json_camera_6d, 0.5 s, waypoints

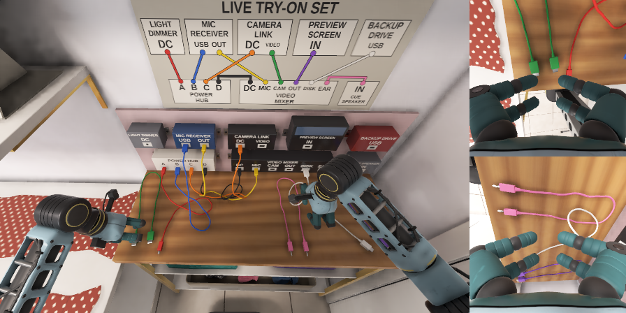R 234 162 616, 5 56 82, -13 -82 56, 25, tips 19 -21 109, 19 20 109, -19 20 109, -19 -20 109. L -301 225 585, 16 52 84, 99 -8 -14, 24, tips 19 21 110, 19 -20 109, -19 -20 109, -19 20 109. Base. Head 0 49. Camera 670, 0 -66 -75
{"right": {"position": [0.234, 0.162, 0.616], "rotation": [-0.990, 0.136, -0.031, -0.129, -0.815, 0.565], "gripper": 0.025, "thumb": [0.019, -0.021, 0.109], "index": [0.019, 0.020, 0.109], "middle": [-0.019, 0.020, 0.109], "ring": [-0.019, -0.020, 0.109]}, "left": {"position": [-0.301, 0.225, 0.585], "rotation": [0.005, -0.851, 0.525, 0.987, -0.080, -0.138], "gripper": 0.024, "thumb": [0.019, 0.021, 0.110], "index": [0.019, -0.020, 0.109], "middle": [-0.019, -0.020, 0.109], "ring": [-0.019, 0.020, 0.109]}, "base": [0.000, 0.000, 0.000], "head": [0.001, 0.848]}

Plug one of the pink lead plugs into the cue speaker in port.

{"right": {"position": [0.230, 0.190, 0.612], "rotation": [-0.836, -0.440, 0.328, 0.547, -0.708, 0.446], "gripper": 0.025, "thumb": [0.019, -0.021, 0.109], "index": [0.019, 0.021, 0.109], "middle": [-0.019, 0.020, 0.109], "ring": [-0.019, -0.020, 0.109]}, "left": {"position": [-0.301, 0.225, 0.586], "rotation": [0.005, -0.851, 0.525, 0.987, -0.080, -0.138], "gripper": 0.024, "thumb": [0.019, 0.021, 0.109], "index": [0.019, -0.020, 0.109], "middle": [-0.019, -0.020, 0.109], "ring": [-0.019, 0.020, 0.109]}, "base": [0.000, 0.000, 0.000], "head": [0.001, 0.848]}
